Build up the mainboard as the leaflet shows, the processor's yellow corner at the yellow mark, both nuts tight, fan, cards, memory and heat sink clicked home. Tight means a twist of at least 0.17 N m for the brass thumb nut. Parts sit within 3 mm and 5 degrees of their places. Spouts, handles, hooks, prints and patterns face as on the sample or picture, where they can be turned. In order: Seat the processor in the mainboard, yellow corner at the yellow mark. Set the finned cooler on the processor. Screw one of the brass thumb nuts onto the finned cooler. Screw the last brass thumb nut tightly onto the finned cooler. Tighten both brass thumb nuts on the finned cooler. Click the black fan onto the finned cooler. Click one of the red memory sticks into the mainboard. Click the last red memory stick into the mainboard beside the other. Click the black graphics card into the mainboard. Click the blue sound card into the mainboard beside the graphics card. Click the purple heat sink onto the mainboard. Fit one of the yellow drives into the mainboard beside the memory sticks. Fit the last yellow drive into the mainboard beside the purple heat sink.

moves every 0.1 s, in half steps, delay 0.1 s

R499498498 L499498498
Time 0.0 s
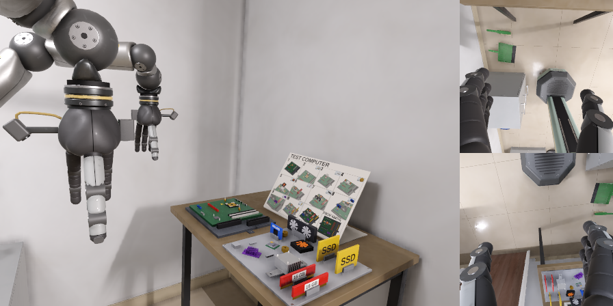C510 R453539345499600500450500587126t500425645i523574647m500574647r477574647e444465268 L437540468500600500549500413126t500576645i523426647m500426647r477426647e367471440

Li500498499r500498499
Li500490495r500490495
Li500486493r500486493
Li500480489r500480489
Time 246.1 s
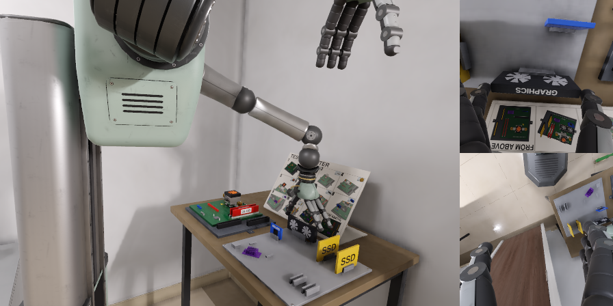C510 R552476367499600500479500598126t500425645i523574647m500574647r477574647e520402296 L573602490500600501446499584126t500577645i523398629m500425646r477397629e510496506

Lt500472507i500504504m500544507r500506505
L499500498t500460508i500507506m500562503r500506505
Lt500461507i500507506m500560502r500506505
Li500507505r500506505
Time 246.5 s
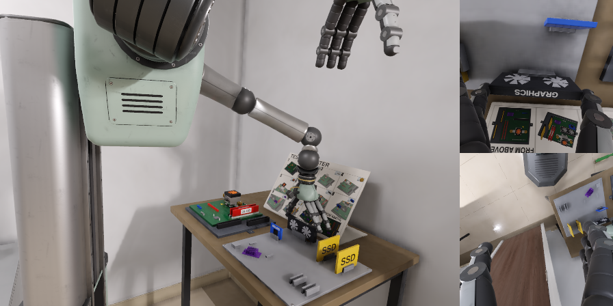C510 R552476367499600500479500598126t500425645i523574647m500574647r477574647e520402296 L573603490500600501447499585126t500575645i523402633m500427647r477403634e511496506

Li500507505r500507505
L499498498r500507504
L499488498i500507504r500507504
L499476498r500507504
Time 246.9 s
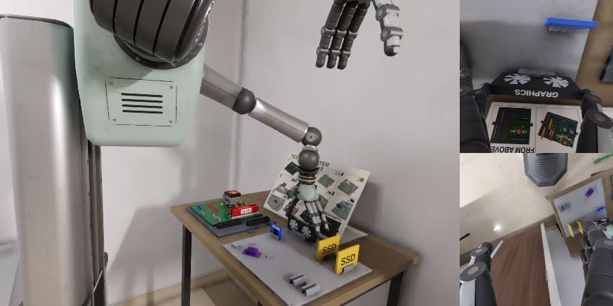C510 R552476367499600500479500598126t500425645i523574647m500574647r477574647e520402296 L573602490500600501447499585126t500575645i523409639m500428647r477411639e510495506

L497458500i500505503r500507504
L490448503i500506503r500507504
L465448517
L439452535r500504502
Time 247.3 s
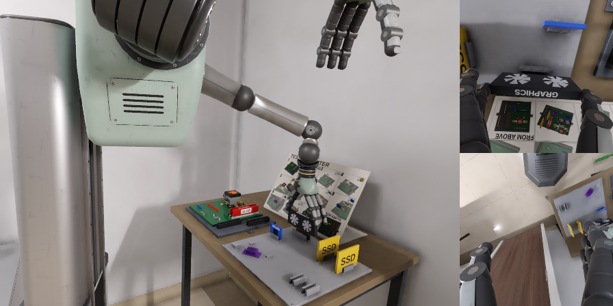C510 R552476367499600500479500598126t500425645i523574647m500574647r477574647e520402296 L572594491500600501447499585126t500575645i523417643m500428647r477419644e506491511

L420464550i500504502
L409478556
L406488555
L408492554
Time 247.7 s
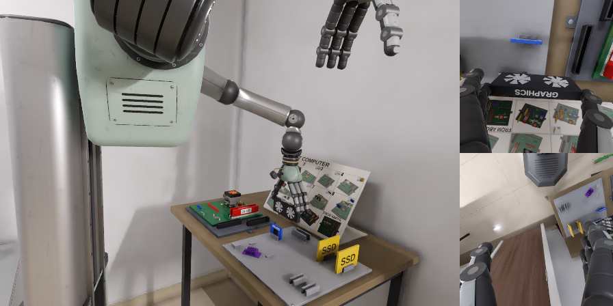C510 R552475368499600500479500598126t500425645i523574647m500574647r477574647e520402296 L554588502500600501447499585126t500575645i523421645m500428647r477421645e487486523

L409494556
L409494556
L408496554
L408496554
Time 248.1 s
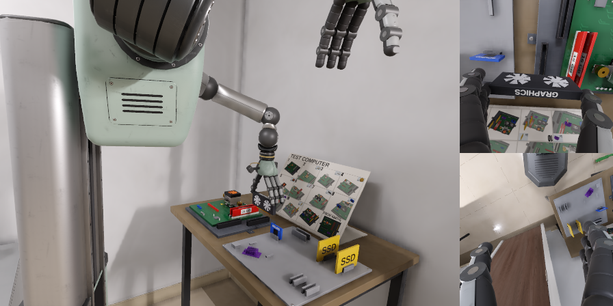C510 R552476368499600500479500598126t500425645i523574647m500574647r477574647e520402296 L534587515500600501447499585126t500575645i523421645m500428647r477421645e467482529

L405494556
L406494555
L409496556
L406498555
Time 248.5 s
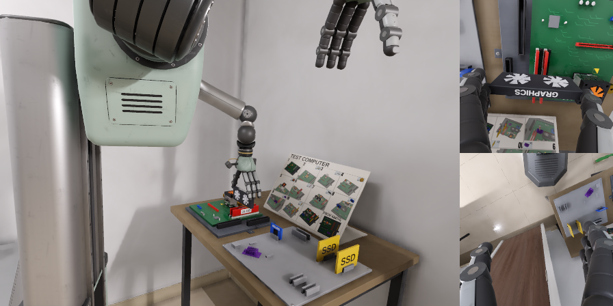C510 R552476368499600500479500598126t500425645i523574647m500574647r477574647e520402296 L513587527500600501447500585126t500575645i523421645m500428647r477421645e448477530

L406502555500498500500
L408508554
L417522549
Re502500503 L434534539e475498494
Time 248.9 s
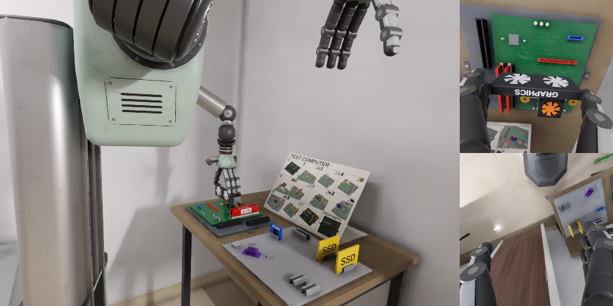C510 R552476368499600500479500598126t500425645i523574647m500574647r477574647e520402296 L493589539500600500446500584126t500575645i523421645m500428647r477421645e435472528

L462536522
L489528506
L498514497
L499502498
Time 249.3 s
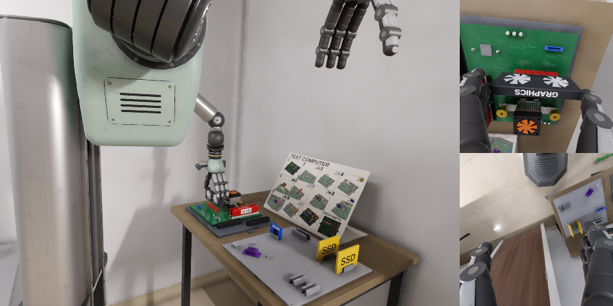C510 R552476368499600500479500598126t500425645i523574647m500574647r477574647e520402296 L487596544500600500446500584126t500575645i523421645m500428647r477421645e435473528

hold
hold
L498496497
hold
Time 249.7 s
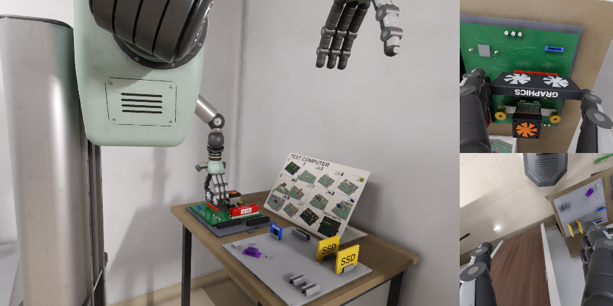C510 R552476368499600500479500598126t500425645i523574647m500574647r477574647e520402296 L487596544500600500446500584126t500575645i523421645m500428647r477421645e435473528

L499496496
hold
hold
hold
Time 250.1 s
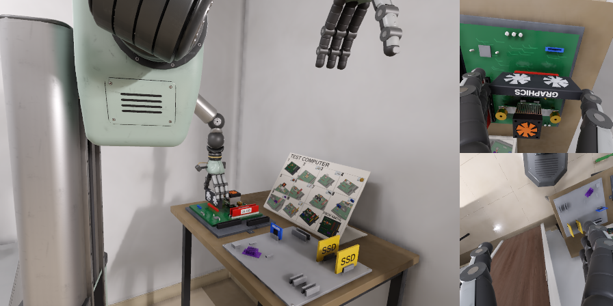C510 R552476368499600500479500598126t500425645i523574647m500574647r477574647e520402296 L487596543500600500446500584126t500575645i523421645m500428647r477421645e434473528

hold
L499498498498500501500
hold
L500500497500500503500
L500500497
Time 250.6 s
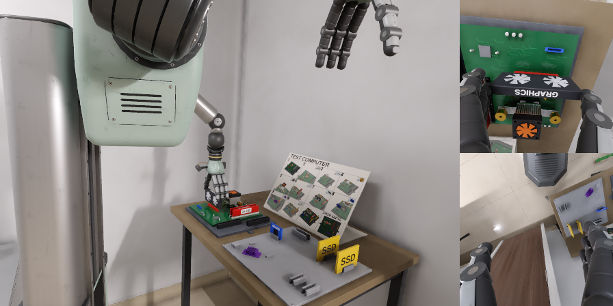C510 R552476368499600500479500598126t500425645i523574647m500574647r477574647e520402296 L487597543499600500446500584126t500575645i523421645m500428647r477421645e435473528

hold
L498500497
L498504497
L496506498
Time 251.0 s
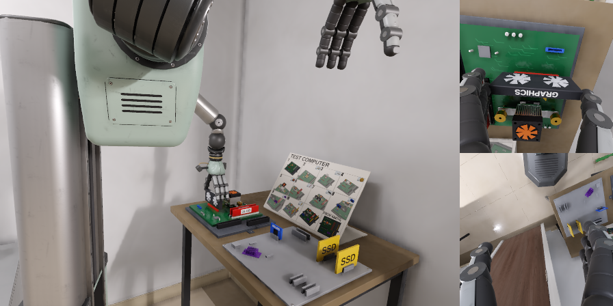C510 R552476368499600500479500598126t500425645i523574647m500574647r477574647e520402296 L487597543498600500446499584126t500575645i523421645m500428647r477421645e436474528

L498508497
L497512500
L497514500
L496518498
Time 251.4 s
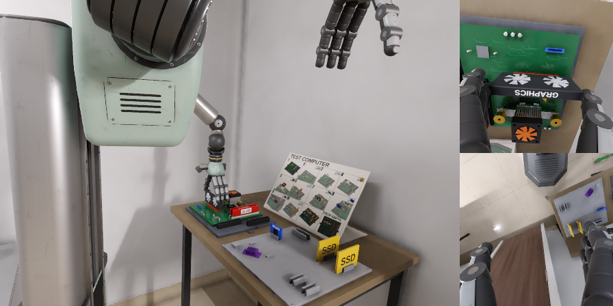C510 R552476367499600500479500598126t500425645i523574647m500574647r477574647e521402296 L487598544499600500446499584126t500575645i523421645m500428647r477421645e437474528

L494520499
L494518499
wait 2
L493522498t500446505m500581492
L492526499t500442504m500586489
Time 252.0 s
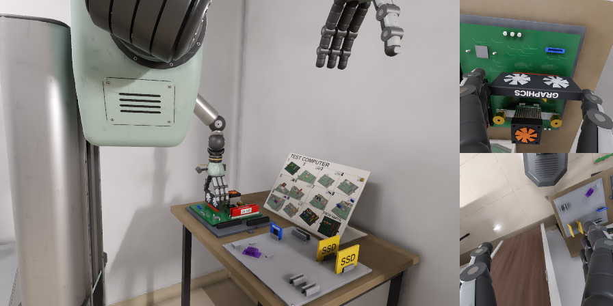C510 R552476367499600500479500598126t500425645i523574647m500574647r477574647e521402297 L487599544499600500446499584126t500575645i523421645m500428647r477421645e437474529

L492528499t500441504m500587488r500501500
L492528499i500501500
hold
hold
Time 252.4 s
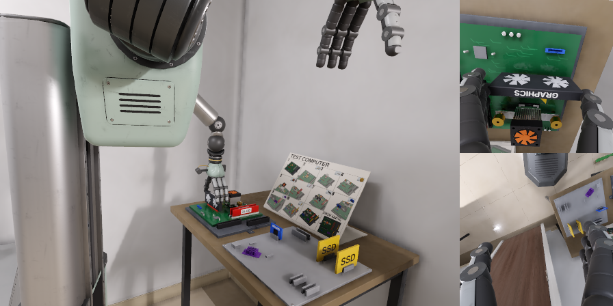C510 R552476366499600500479500598126t500425645i523574647m500574647r477574647e521402297 L486600543499600501446499584126t500574645i523422645m500428647r477423645e438475529

hold
L494518499
L496510498
L499502498
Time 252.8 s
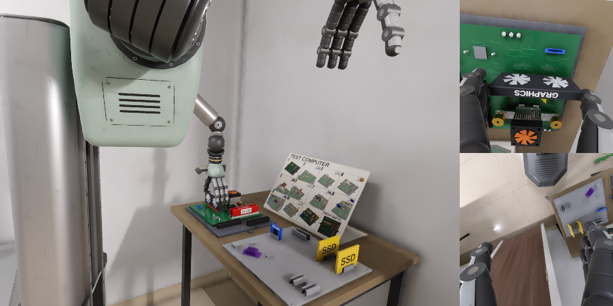C510 R552476367499600500479500598126t500425645i523574647m500574647r477574647e521402297 L486599543498600501446499584126t500574645i523423645m500428647r477423645e438475529

L499494498497502500500
L499492498
hold
hold
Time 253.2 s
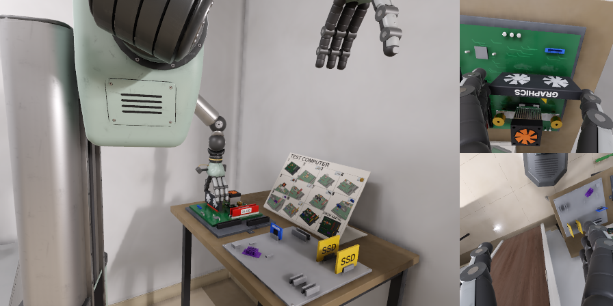C510 R552476368499600500479500598126t500425645i523574647m500574647r477574647e520402296 L487599544498600500446499584126t500574645i523423645m500428647r477423645e437474529

Lt500450505m500582491
Lt500458507m500575495
L499496498t500475507i500502501m500542506r500502501
Lt500490504i500503501m500513504r500503501
Lt500499500m500499500
Lt500499500i500502501m500498500r500502501
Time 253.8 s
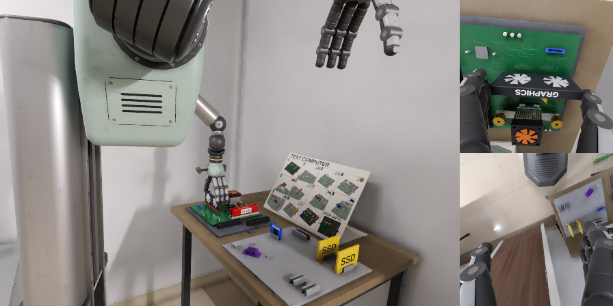C510 R552475368499600500479500598126t500425645i523574647m500574647r477574647e520402296 L487599543498600500447499584126t500576645i523424646m500427647r477424646e437474529

hold
L499496496t500499500
Lm500503500
L499496496m500503501
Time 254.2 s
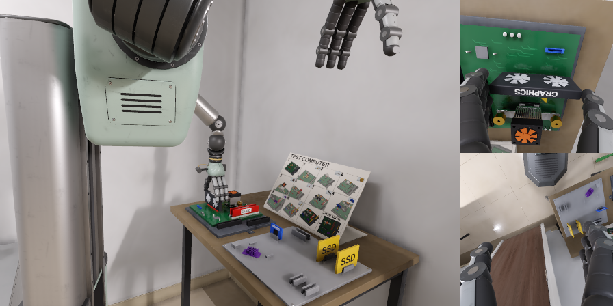C510 R552476368499600500479500598126t500425645i523574647m500574647r477574647e520402296 L487599544498600499447500585126t500577644i523426647m500425646r477426647e437474528

L500486497t500499501
L502474496
L509464488500508500500t500498501
L517462477500516500500t500499501m500500499
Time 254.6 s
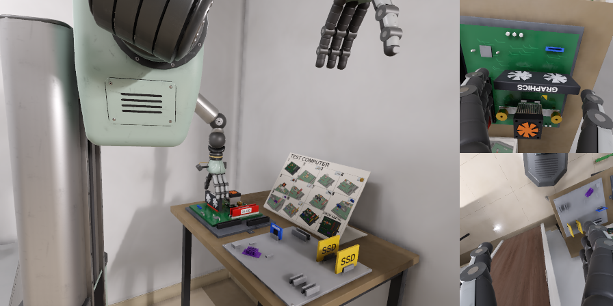C510 R552476368499600500479500598126t500425645i523574647m500574647r477574647e520402296 L488594543498600499449500586126t500576645i523426647m500427647r477426647e435473528

L525470470500520500500m500499499
L529482470500522500500t500498500i500502500m500501500r500502500
L531490468500522500500t500495500i500506500m500504500r500506500
L533492467500522500500t500492499i500508500m500508500r500509500
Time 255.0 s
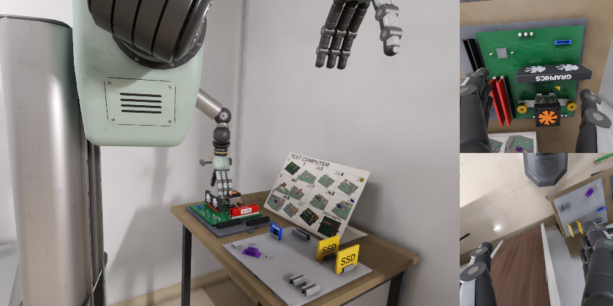C510 R552476368499600500479500598126t500425645i523574647m500574647r477574647e520402296 L494590537498600500463500593126t500573646i523428647m500428647r477428647e437473528

L530494467500524500500t500490500i500510500m500510500r500510500
L528496468500522500500t500490500i500510500m500510500r500510500
L530496467500522500500t500492500i500511500m500511500r500510500
L530498467500524500500t500493500i500511500m500511500r500511500
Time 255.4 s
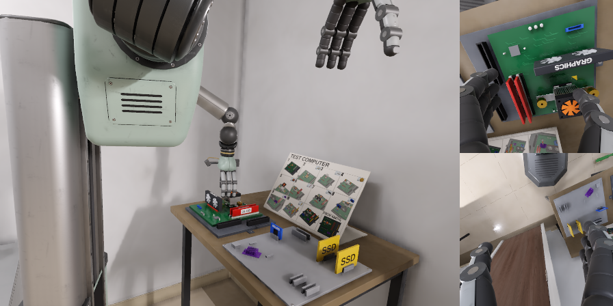C510 R552476368499600500479500598126t500425645i523574647m500574647r477574647e520402296 L501589530498600500480500598104t500562646i523441647m500441647r477441647e442475529

L530500467500524500500t500494500i500511500m500511500r500511500
L529500470500522500500t500494499i500511500m500511500r500511500
L529500470500522500500t500493499i500511500m500511500r500511500
L530500467500522500500t500492499i500511500m500511500r500511500
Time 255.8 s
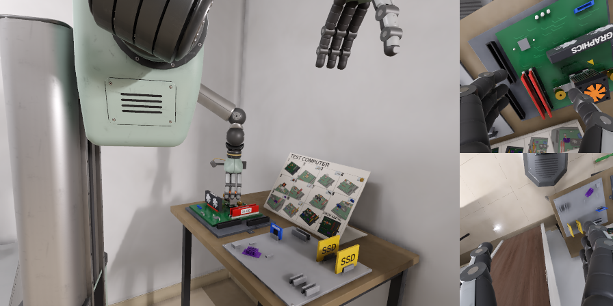C510 R552476368499600500479500598126t500425645i523574647m500574647r477574647e520402296 L508590524498600500497500600083t500555645i523454647m500454647r477454647e448478530

L530500467502522499500t500491500i500511500m500512500r500511500
L530502467502522499500t500490500i500512500m500512500r500512500
L528502468500524500500t500490500i500512500m500512500r500512500
L529500470500524500500t500490500i500512500m500512500r500512500e540506499
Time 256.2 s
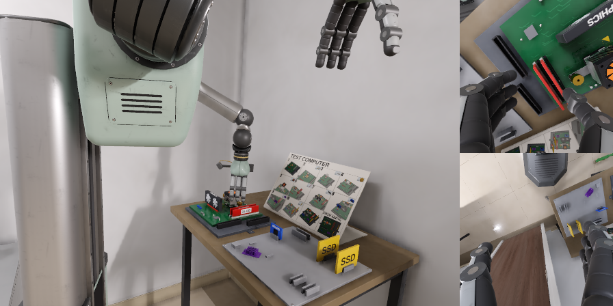C510 R552476368499600500479500598126t500425645i523574647m500574647r477574647e520402296 L515590517498600501515500599060t500546645i523468647m500468647r477467647e455480530

L531500468500522500500t500490500i500506500m500506500r500506500
L531500468497522500500t500489500i500505500m500505500r500505500
L528502468496522501500t500489500
L529502470496522501500t500488500
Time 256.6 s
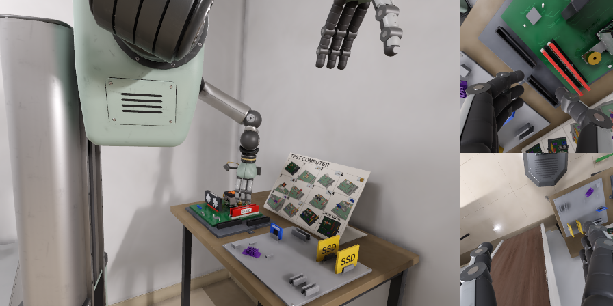C510 R552476368499600500479500598126t500425645i523574647m500574647r477574647e520402296 L522591510498600499532501595042t500534645i523475647m500475647r477475647e463482529

L529500470497522500500t500489497i500507498m500507498r500507498
L530500467497522500500t500499500i500501500m500501500r500501500
L528500468498522501500t500498500i500499500m500499500
L529502470497522502500t500499501
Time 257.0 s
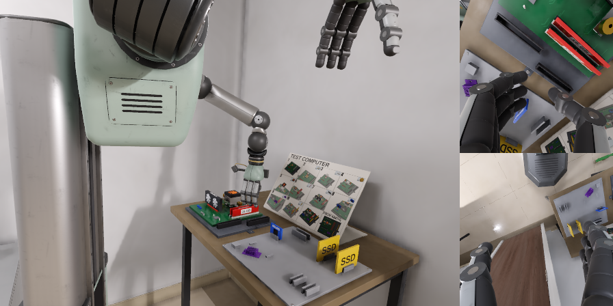C510 R552476368499600500479500598126t500425645i523574647m500574647r477574647e520402296 L528591504497600497547504588032t500528645i523478647m500478646r477478647e471484528

L531502468496522501500
L529502470496522501500r500499500
L528502468498524501500
L528502468498522501500
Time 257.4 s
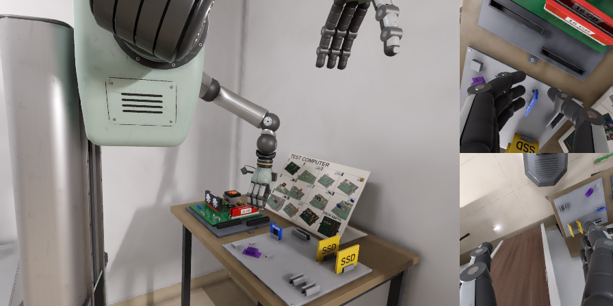C510 R552476368499600500479500598126t500425645i523574647m500574647r477574647e520402296 L536592498495600495562507578032t500526645i523476647m500476647r477476647e480486526

L528504468497522502500
L529504470497522502500
L529506470498522501500
L529508470498522501500
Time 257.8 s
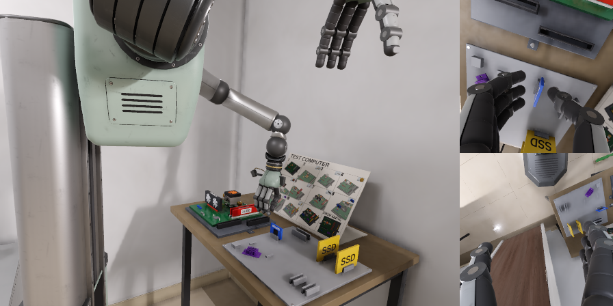C510 R552476368499600500479500598126t500425645i523574647m500574647r477574647e520402296 L542594491493600494574509567032t500526645i523476647m500476647r477476647e489488522

L529510470497522502500
L528514471498522501500
L518518478498516501500
L509520485498508501500
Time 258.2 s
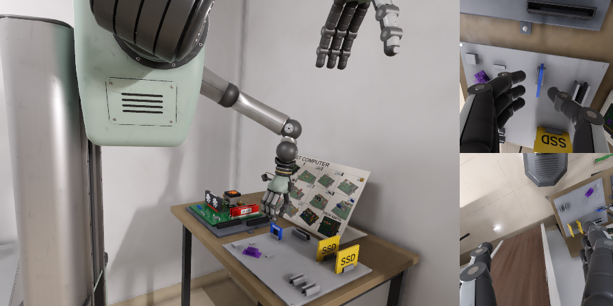C510 R552476367499600500479500598126t500425645i523574647m500574647r477574647e520402296 L548597486490599494583512555032t500525645i523476647m500476647r477476647e497491517

L502512493
hold
hold
hold
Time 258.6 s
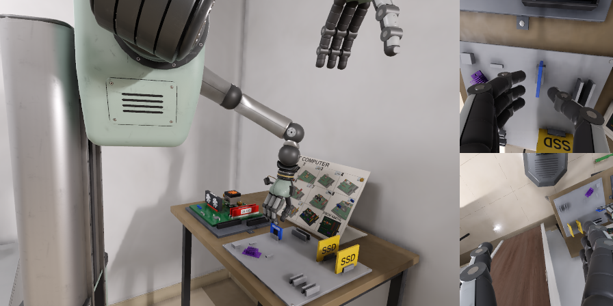C510 R552476368499600500479500598126t500425645i523574647m500574647r477574647e520402296 L549599485490599494584512554032t500525645i523476647m500476647r477476647e499492516

L499504498t500498500i500502500m500502500r500502500e508496497
L498512501t500495500i500506500m500505500r500506500
L498520501498500501500t500495500i500509500m500509500
L497524500t500495500i500505500m500505500r500506500
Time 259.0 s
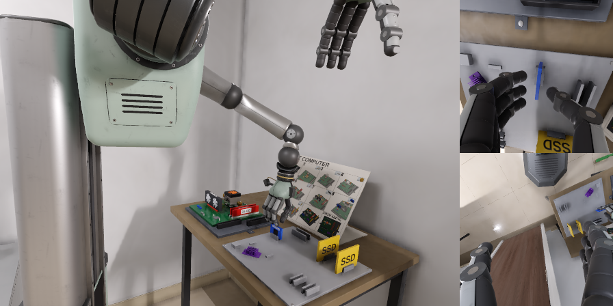C510 R552476367499600500479500598126t500425645i523574647m500574647r477574647e520402296 L549602485489599493583513554024t500522645i523481647m500480647r477480647e499492515

L497522500t500495500i500506500m500505500r500506500
L497516500t500495500i500505500m500505500r500506500
Lt500495500i500505500m500505500r500506500
L499500498500502500500t500495500i500506500m500505500r500506500
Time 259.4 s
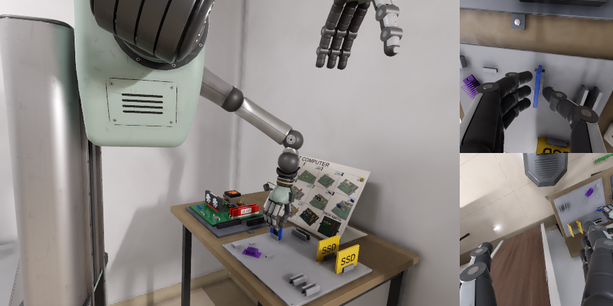C510 R552476368499600500479500598126t500425645i523574647m500574647r477574647e520402296 L549606486489599493583513554013t500517645i523487647m500486647r477487647e500494515

Lt500495500i500506500m500505500r500506500
Lt500495500i500506500m500505500r500506500
Lt500495500i500506500m500505500r500506500
Lt500499500i500502500m500505500r500502500
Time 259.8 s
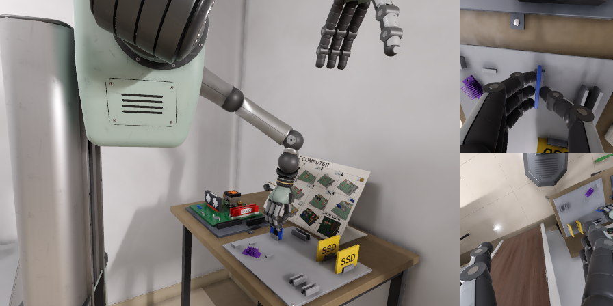C510 R552476367499600500479500598126t500425645i523574647m500574647r477574647e520402296 L549606486489599493584513553004t500513645i523492647m500492647r477492648e500494514

Lt500484492i500509495m500508496r500509495
Lt500468480i500517490m500516491r500518490
Lt500459467i500524486m500522487r500524486
Lt500460469i500523487
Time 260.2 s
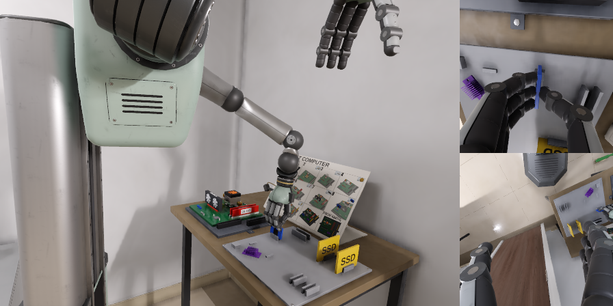C510 R552476367499600500479500598126t500425645i523574647m500574647r477574647e520402296 L549606486489599493584513553000t500511644i523494646m500494646r477494646e500494514

Lr500524486
hold
hold
L498498501
hold
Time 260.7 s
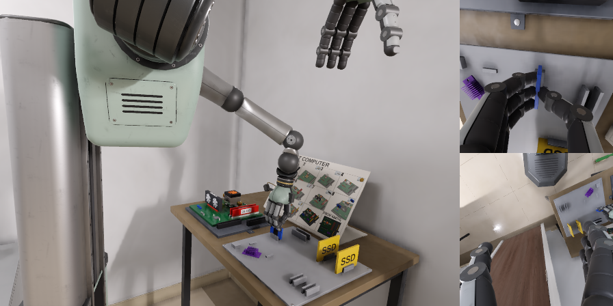C510 R552476367499600500479500598126t500425645i523574647m500574647r477574647e520402296 L549606486489599493584514553000t500510644i523494646m500494646r477494646e500494514

hold
L499486498
L497474500
L494464502
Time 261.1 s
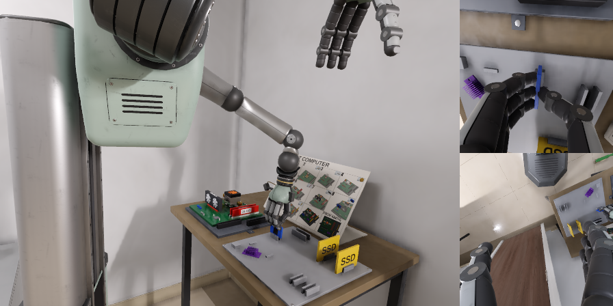C510 R552476367499600500479500598126t500425645i523574647m500574647r477574647e520402296 L549603486489599493584513553000t500510644i523494646m500494646r477494646e500493515

L486458508
L464458523
L441460538
L425464550
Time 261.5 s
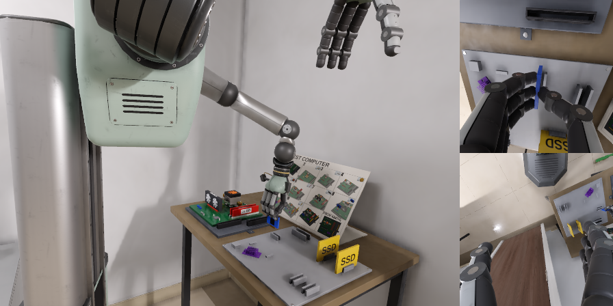C510 R552476367499600500479500598126t500425645i523574647m500574647r477574647e520402296 L542595491489599493584513553000t500510644i523494646m500494646r477494646e491488521

L419470555
L417474557
L419476555
L419478555
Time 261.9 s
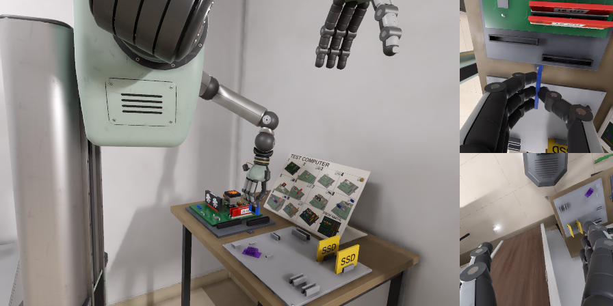C510 R551475368499600500479500598126t500425645i523574647m500574647r477574647e520402296 L524589503489599493584513553000t500510644i523494646m500494646r477494646e471483528

L419478555
L419478555
L419478555
L417476557
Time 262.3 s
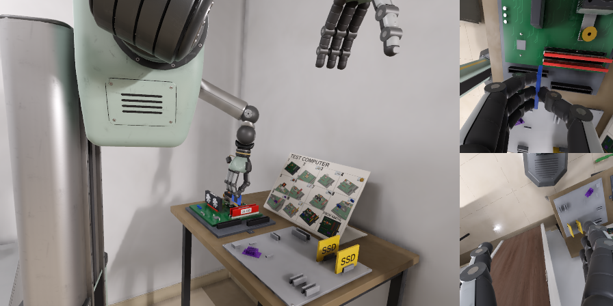C510 R552476368499600500479500598126t500425645i523574647m500574647r477574647e520402296 L507585516489599493584513553000t500510644i523494646m500494646r477494646e452478530

L416476555502498499500
L418480554
L417482557
Re504500502 L420492557e434486483
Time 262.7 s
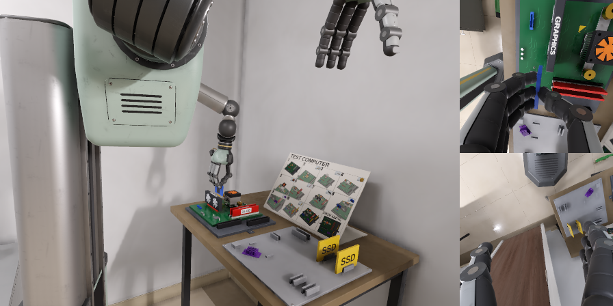C510 R552476368499600500479500598126t500425645i523574647m500574647r477574647e520402296 L488581528490599493584512554000t500510644i523494646m500494646r477494646e433472528

L422506556
L427528549502500499500
L435550543
L456564529
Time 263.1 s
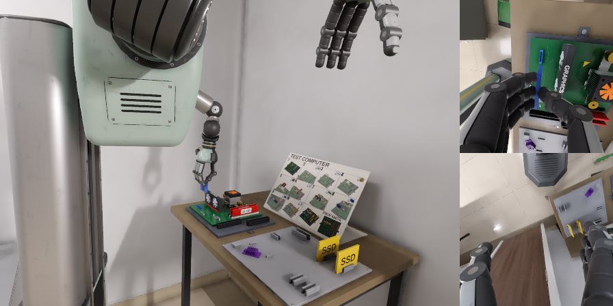C510 R552476368499600500479500598126t500425645i523574647m500574647r477574647e521402296 L473587540490599493584512554000t500510644i523494646m500494646r477494646e425470525

L475568514
L491554505
L497530500
L498512497
